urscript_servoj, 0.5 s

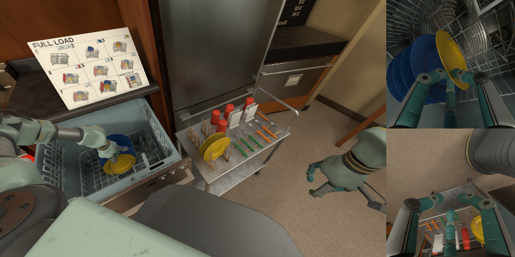R joints 79 61 -83 123 -131 111 116, 402 -288 441, 0 0 -100, -1 100 0, 34, tips 0 -25 146, 22 12 146, -21 12 147. L joints 70 76 -122 87 79 -40 89, 351 583 206, 13 14 -98, -63 -75 -19, 1, tips 0 11 145, 5 -4 144, -6 -4 144. Torso joints 361. Base. Head 20 48. Camera 99 28 919, 63 23 -74, 34 -94 0
servoj([1.3848, 1.0643, -1.4448, 2.1532, -2.2947, 1.9292, 2.0229]) # right
rq_move(194) # right
set_thumb([0.000, -0.025, 0.146]) # right
set_index([0.022, 0.012, 0.146]) # right
set_middle([-0.021, 0.012, 0.147]) # right
servoj([1.2285, 1.3270, -2.1264, 1.5265, 1.3729, -0.7046, 1.5532]) # left
rq_move(254) # left
set_thumb([0.000, 0.011, 0.145]) # left
set_index([0.005, -0.004, 0.144]) # left
set_middle([-0.006, -0.004, 0.144]) # left
set_torso([0.361])
set_base([0.000, 0.000, 0.0000])
set_head([0.3494, 0.8362])

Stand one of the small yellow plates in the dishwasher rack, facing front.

servoj([1.3848, 1.0635, -1.4451, 2.1520, -2.2946, 1.9294, 2.0226]) # right
set_index([0.022, 0.013, 0.147]) # right
set_middle([-0.022, 0.012, 0.147]) # right
servoj([1.2121, 1.3146, -2.1278, 1.5113, 1.3632, -0.6859, 1.5565]) # left
rq_move(250) # left
set_thumb([0.000, 0.013, 0.145]) # left
set_index([0.006, -0.005, 0.144]) # left
set_middle([-0.007, -0.005, 0.144]) # left
set_base([0.000, 0.000, 0.0001])
